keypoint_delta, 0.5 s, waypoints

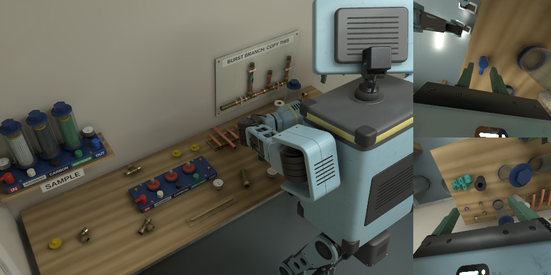R 532 918 1413, -1 100 0, -84 -1 -53, 110. L 430 1131 1175, -1 100 1, -66 -1 75, 37. Base. Camera 1190, -1 67 75, 100 2 0

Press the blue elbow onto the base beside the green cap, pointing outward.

R500500500 L495526499501500500501500500 B500500500
